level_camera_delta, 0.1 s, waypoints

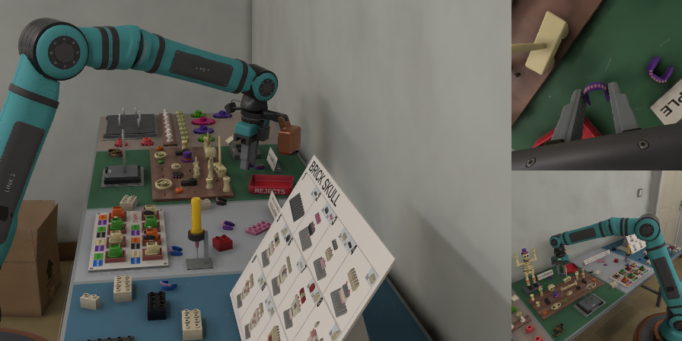R -18 602 1842, -11 99 6, 48 0 88, 28. Base. Camera 641, 0 32 95, 100 0 0

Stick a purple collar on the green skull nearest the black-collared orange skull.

R487429451500490500498 B500500500
